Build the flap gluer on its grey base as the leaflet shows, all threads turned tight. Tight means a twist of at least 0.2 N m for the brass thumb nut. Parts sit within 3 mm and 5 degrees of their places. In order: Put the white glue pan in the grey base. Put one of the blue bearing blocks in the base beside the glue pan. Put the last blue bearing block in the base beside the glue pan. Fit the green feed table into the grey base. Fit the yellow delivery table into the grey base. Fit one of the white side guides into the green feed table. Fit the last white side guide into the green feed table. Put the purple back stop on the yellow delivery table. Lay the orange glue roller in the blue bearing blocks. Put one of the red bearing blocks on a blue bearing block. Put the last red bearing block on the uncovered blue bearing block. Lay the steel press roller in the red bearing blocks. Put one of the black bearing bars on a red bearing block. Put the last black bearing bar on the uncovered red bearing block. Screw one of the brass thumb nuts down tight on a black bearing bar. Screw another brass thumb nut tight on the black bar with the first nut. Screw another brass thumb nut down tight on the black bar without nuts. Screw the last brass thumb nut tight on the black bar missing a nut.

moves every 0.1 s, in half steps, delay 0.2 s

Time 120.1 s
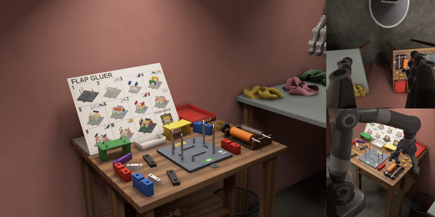C519 R643546532500600500410500457152t500408676i530590678m500590678r470590678e661439442

hold
B500500502
B500500508
B500500516
B501500524
B501500531
R498500501 B501500539
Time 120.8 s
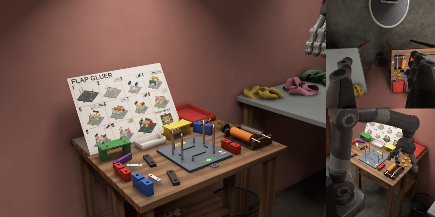C519 R638546530500600500412500453152t500408676i530590678m500590678r470590678e660439442

B501500546
R499500498 B502500551
B502500557
B502500563
R499500498 B501500567
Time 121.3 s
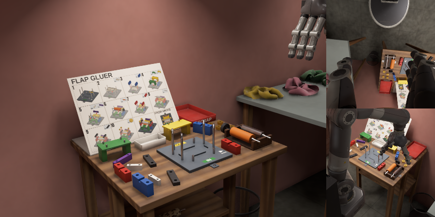C519 R617547524500600500422500437152t500408676i530590678m500590678r470590678e655439440

B502500571
B502500575
B502500577
B502500579
R500498500 B502500581
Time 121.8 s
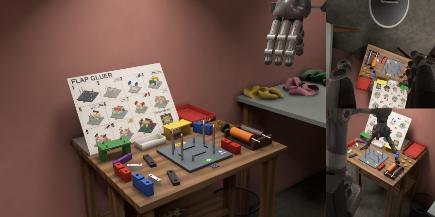C519 R589547506500600500442500418152t500408676i530590678m500590678r470590678e649439436

B502500582
B502500581
B503500579
B503500578
B502500576
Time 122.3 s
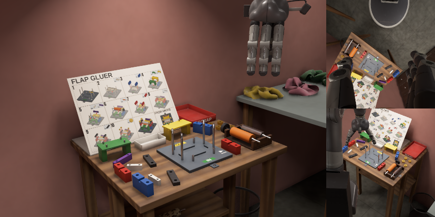C519 R565546478500600500470500404152t500408676i530590678m500590678r470590678e643439430

B501500572
B502500568
B502500563
B502500558
B501500552
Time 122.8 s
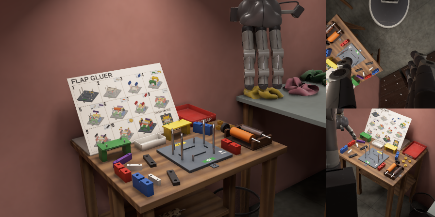C519 R552546448500600500498500400152t500408676i530590678m500590678r470590678e640439424

B501500546
R501500502 B501500539
B501500532
B501500525
B501500517
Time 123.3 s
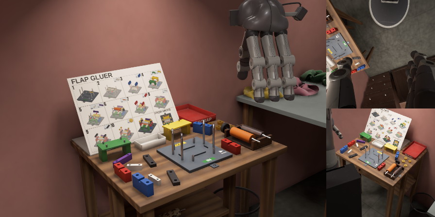C519 R549546429500600500514500401152t500408676i530590678m500590678r470590678e640439419

R499500503 B500500509
B503500503
B512500500
B524500499
B537500499
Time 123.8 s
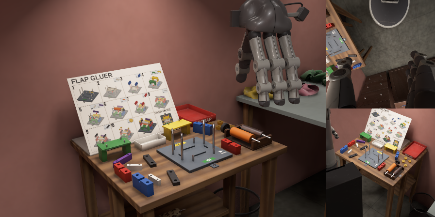C519 R547546425500600500518500402152t500408676i530590678m500590678r470590678e637439418

B547500499
B555500500
B559500500
B560500499
B557500499
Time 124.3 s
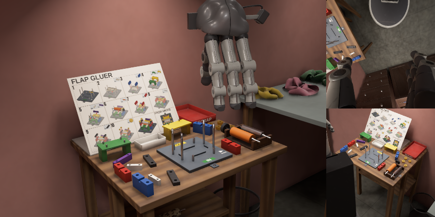C519 R520546420500600500517500402152t500408676i530590678m500590678r470590678e611439413

B552500499
B543500499
B532500500
B519500500
B507500499
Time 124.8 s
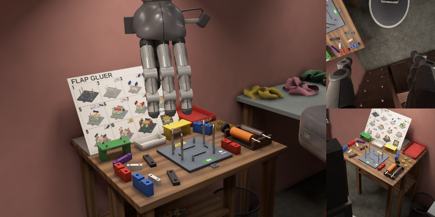C519 R494547416500600500517500401152t500408676i530590678m500590678r470590678e585439409

B500500494
B499500485
B501500475
B502500466
R499500503 B502500458
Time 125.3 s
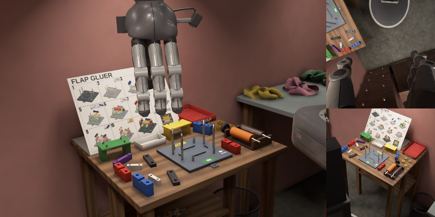C519 R493546421500600500513500401152t500408676i530590678m500590678r470590678e583439410

B502500451
B503500444
B503500437
B503500432
B503500428
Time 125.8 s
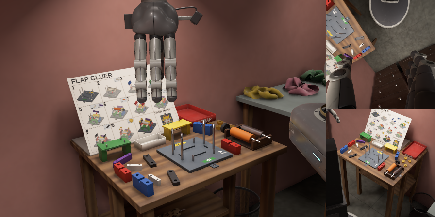C519 R496546444500600500493500400152t500408676i530590678m500590678r470590678e582439415

B504500425
R501500502 B504500422
B504500421
B504500421
B504500422
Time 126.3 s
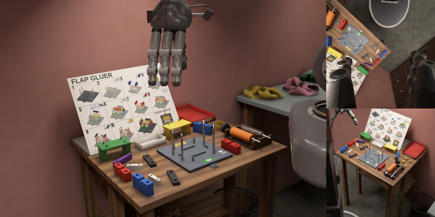C519 R510546478500600500462500408152t500408676i530590678m500590678r470590678e583439422

B504500423
B503500427
B503500431
B503500436
R499500498 B503500442
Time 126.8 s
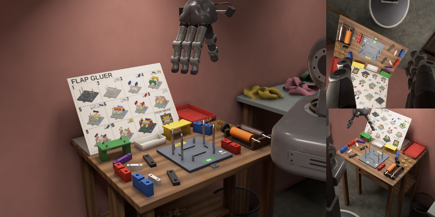C519 R530546501500600500439500421152t500408676i530590678m500590678r470590678e586439429

B503500448
B503500456
B502500464
R497500499 B501500473
B501500482
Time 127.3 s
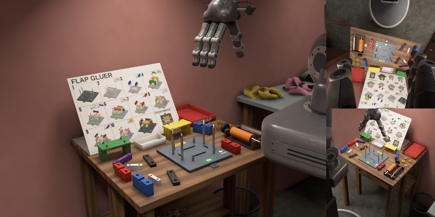C519 R547547515500600500425500434152t500408676i530590678m500590678r470590678e588439433

B500500491
hold
hold
hold
hold
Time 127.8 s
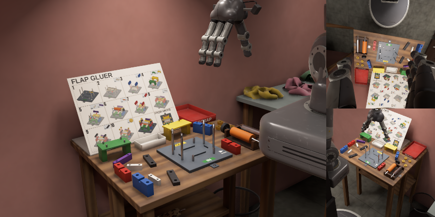C519 R550546516500600500423500436152t500408676i530590678m500590678r470590678e589439434

R488512507500502500500t500505500i500495500m500495500r500495500
R471528514500504500500t500512500i500488500m500488500r500488500
R449548523500514500500i500489500m500489500r500489500
R435562531500530500500t500509499i500490499m500490499r500490499
R426570536500546500500t500507499i500490499m500490499r500490499
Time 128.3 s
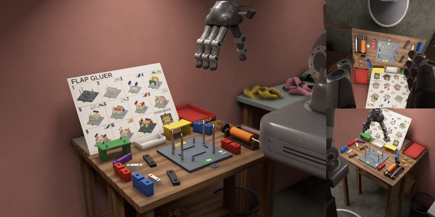C519 R544553519500600500420500441138t500418677i530579679m500579679r470579679e587441442

R421576539501558502500t500507500i500489500m500489500r500489500
R416580539501566502500t500507500i500488500m500488500r500488500
R416580539501570502500t500507500i500488500m500488500r500488500
R415580540504572503500t500508500i500488500m500488500r500488500
R415580540504572503500t500508499i500488500m500488500r500488500
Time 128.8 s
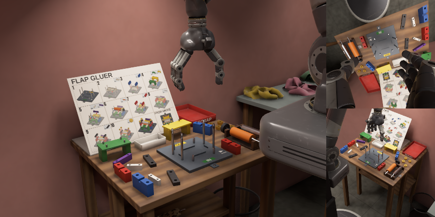C519 R522574530500600499400500492111t500428676i530562678m500562678r470562678e573451466

R416582539502570504500t500509499i500488500m500488500r500488500
R416582542502570504500t500510500i500495500m500495500r500495500
R417582541504570503500t500511500i500495500m500495500r500495500
R416582539504568503500t500511500
R422578536504554503500t500511500
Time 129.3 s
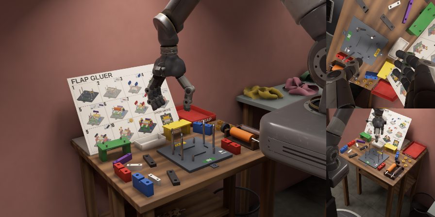C519 R498597541500600500418500557085t500441676i530549678m500549678r470549678e551469481

R430572534504538503500t500501500i500497500m500497500r500497500
R448556526504522503500t500507500i500494500m500494500r500494500
R467538518t500501500i500499500m500499500r500499500
R485518510504502503500t500508500i500498500m500498500r500498500
Rt500502500i500502500m500502500r500502500
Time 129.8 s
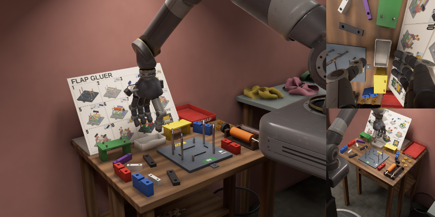C519 R482614548499600501440499580070t500450676i530543678m500543678r470543678e536489487

R500498500501500502500i500502500m500502500r500502500
R500498500
R500502500
R504518498500502500500
R508536498500506500500
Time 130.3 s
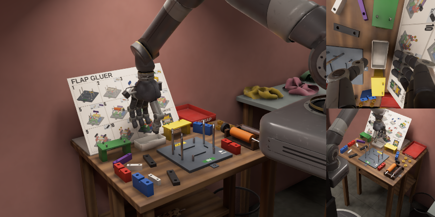C519 R481615549498600502440497580069t500453676i530545678m500545678r470545678e536489487

R506550499
R504554498500502500500
R501546497
R499532498
R500516500
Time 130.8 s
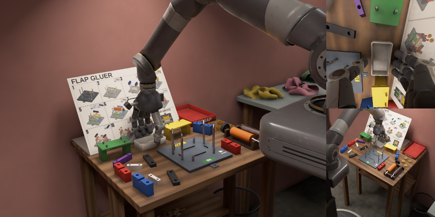C519 R482627548499600502443498582069t500453676i530545678m500545678r470545678e534496490

R500506500
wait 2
Rt500503500i500497500m500497500r500497500
Rt500505500i500495500m500495500r500495500
Rt500505500i500495500m500495500r500495500
Rt500505500i500495500m500495500r500495500
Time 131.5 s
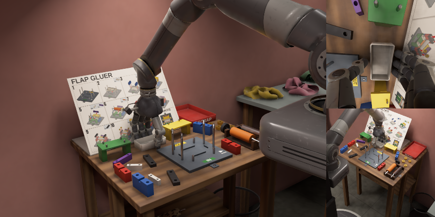C519 R482629548499600502442498582067t500454676i530544678m500544678r470544678e533497490

Rt500505500i500495500m500495500r500495500
Rt500505500i500495500m500495500r500495500
Rt500501500i500495500m500495500r500495500
Rt500503500i500499500m500499500r500499500
Rt500508498i500498499m500498499r500498499
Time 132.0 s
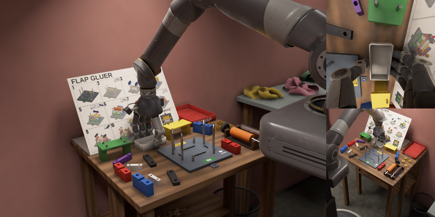C519 R482629548499600502442498582055t500458676i530537678m500537678r470537678e533497490

Rt500513497i500496499m500496499r500496499
R500498500t500513497i500494499m500494499r500495499
R502484499i500493499m500493499r500493499
R504466498
R514444492t500512498
R526426486
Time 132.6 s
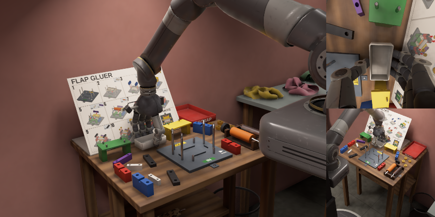C519 R482626548499600502442497582053t500460676i530537678m500537678r470537678e534494489

R545412473500502500500
R564408463
R581414451499502498500
R591428446497502499500
R600454441497502499500
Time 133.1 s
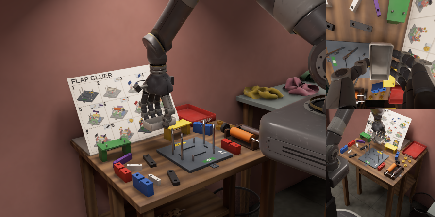C519 R497603540498600503443496582053t500460676i530537678m500537678r470537678e546471479

R603482439
R582528451499502498500
R554572466
R527596483
R509598495
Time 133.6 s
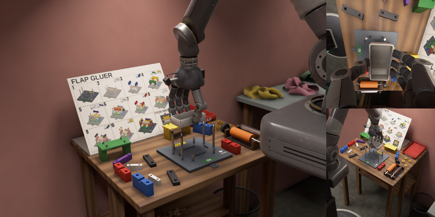C519 R520604526498600503445496583053t500460676i530537678m500537678r470537678e558459472

R502578499
R500552500
R502526499
hold
hold
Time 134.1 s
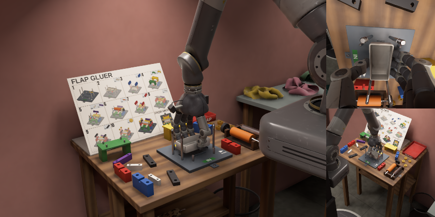C519 R521623525499600502445497583053t500460676i530537678m500537678r470537678e551469481

hold
R500502500
R500506500
R500510500
R500512500
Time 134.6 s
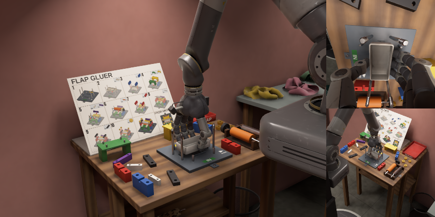C519 R521624525498600502445497583053t500460676i530537678m500537678r470537678e551470482

R500514500
R500514500
hold
hold
Rt500509498i500495499m500495499r500495499
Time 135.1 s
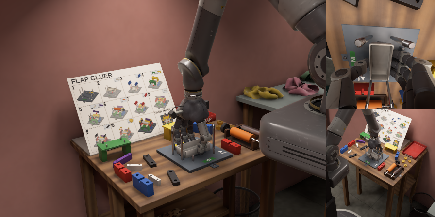C519 R521627525498600502445497583053t500460676i530537678m500537678r470537678e550472483

R500498500t500503500i500498500m500498500r500498500
Rt500499500i500501500m500501500r500501500
Rt500498500i500502500m500502500r500502500
R500498500t500497500i500504500m500504500r500504500
R500494500t500496500i500504500m500504500r500504500
R500478500t500496500i500505500m500505500r500505500
R500460500
R502436508500508500500
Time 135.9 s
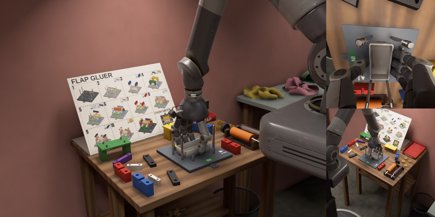C519 R521625525498600502445497583062t500456676i530541678m500541678r470541678e551470482

R506420524500522500500
R515420553500546500500
R523434581500568500500
R526454598500578500500
R529474607502580499500
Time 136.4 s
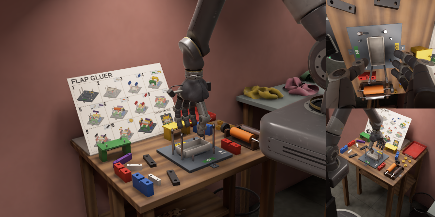C519 R524606534499600504468496595066t500454676i530544678m500544678r470544678e556462475

R529492612502578499500
R529506612502576499500
R528520601502566499500
R523528583503550501500
R516530555503528501500
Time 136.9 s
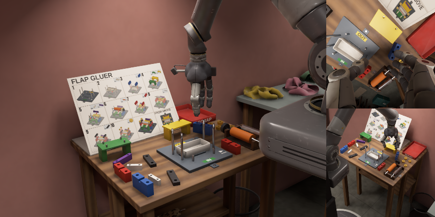C519 R532603563502600503542496591066t500454676i530544678m500544678r470544678e550475487

R509528529503512501500
R503518510
R501506502
hold
hold
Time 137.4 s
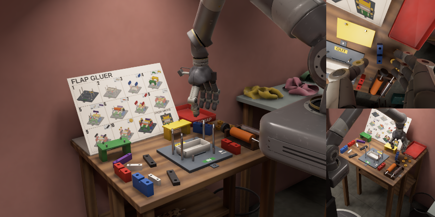C519 R535609574503600504559495581066t500454676i530544678m500544678r470544678e549483492

R502506499t500504500i500496500m500496500r500496500
R502512499t500512500i500488500m500488500r500488500
R501520497t500512500i500488500m500488500r500488500
R499524498500498500500t500512500i500488500m500488500r500488500
R500526500t500503499i500498499m500498499r500498499
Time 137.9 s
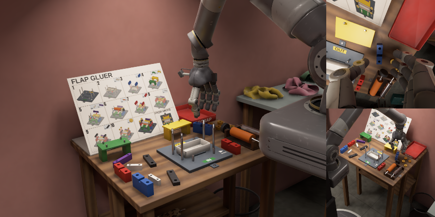C519 R535611574503600504559495581053t500460676i530537678m500537678r470537678e549484493

R500528500t500508498i500496499m500496499r500496499
R502530499t500502500i500499500m500499500r500499500
R500528500t500507499i500496500m500496500r500496500
R500524500t500510497i500494499m500494499r500494499
R500520500t500501500i500499500m500499500r500499500
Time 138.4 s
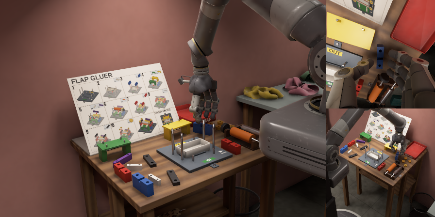C519 R535619574503600504558495581036t500470675i530529678m500529678r470529678e548488496

R500516500t500497502
R500514500t500495502m500502501r500502501
R500512500
R500510500
R500506500
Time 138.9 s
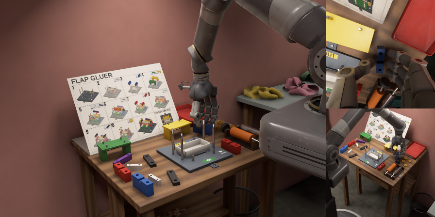C519 R535624574503600504558495581033t500471676i530527678m500527678r470527678e547491497

hold
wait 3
Rt500505500i500496500m500495500r500495500
hold
Rt500505500i500496500m500495500r500495500
Rt500505500i500496500m500495500r500495500
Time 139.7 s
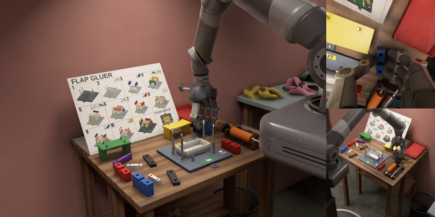C519 R535625574503600504558495581030t500473676i530526678m500525678r470525678e547492497

Rt500505500i500496500m500495500r500495500
Rt500505500i500496500m500495500r500495500
Rt500500501i500496500m500495500r500495500
Rt500503499i500499500m500498499r500498499
Rt500509497i500498499m500497498r500497498
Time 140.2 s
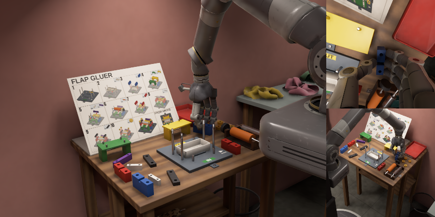C519 R535625574503600504558495581018t500478676i530521678m500519679r470519679e547492497

Rt500514494i500495498m500495497r500495497
R500490500t500515494i500494498m500493498r500493498
R500472500i500493498m500492498r500492498
R501448493500502500500
R502426483499506498500
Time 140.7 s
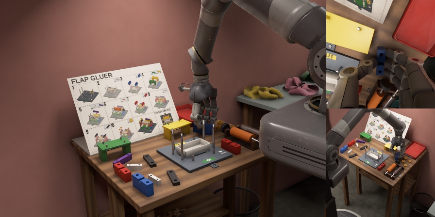C519 R535623574503600504558495581016t500480675i530520678m500519678r470519678e548490496

R501412461499514498500
R501408431500524500500
R501414406500530500500
R501426390497532499500
R503448389497532499500
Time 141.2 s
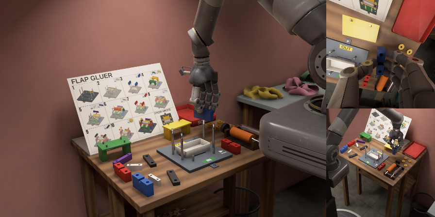C519 R535602562503600504569495573016t500480675i530520678m500518678r470519678e548470480

R503470393499526498500
R504496416497518499500
R502520453
R500526484
R500516496
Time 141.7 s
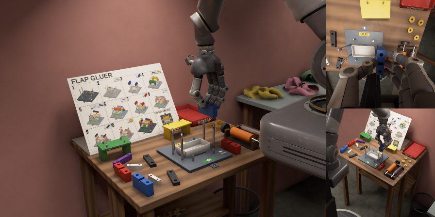C519 R536593536503600503583495555016t500480675i530520678m500518678r470519678e550458463

hold
hold
hold
R499502498
R498506496
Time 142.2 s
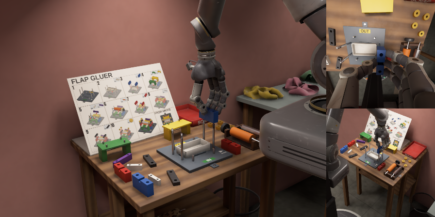C519 R536596535504600502583495555016t500480675i530520678m500518678r470519678e549459464

R499512498500498500500
R500516500
hold
hold
R500500500
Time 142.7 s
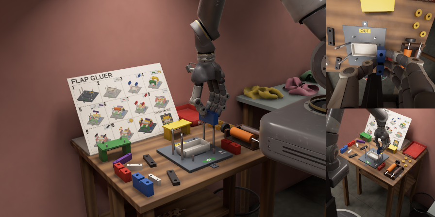C519 R536599535504600502583495556016t500480675i530520678m500518678r470519678e548460465

R500500500
R500504500
R500520500
R500542500
R500558500
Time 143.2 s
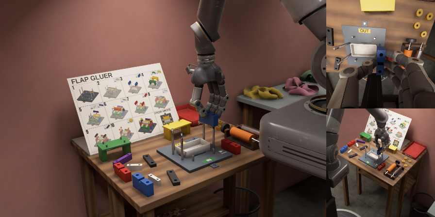C519 R536601535504600502583495556016t500480675i530520678m500518678r470519678e548461466

R500566500
R500566500
R500560500
R499546498
R499530498
